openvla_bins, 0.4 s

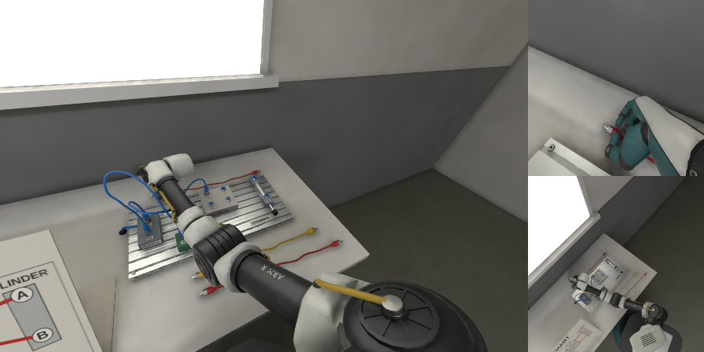R -400 68 745, -40 81 44, -52 -59 62, 6, tips 19 32 102, 18 63 108, 6 43 74, -10 40 66, -21 39 59. Base. Head -41 36. Camera 566, 7 -76 -65

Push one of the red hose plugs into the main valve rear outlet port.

128 129 128 128 128 128 0 128 129 128 128 126 128 128 128 128 128 128 128 128 128 128 128 128 128 128 128
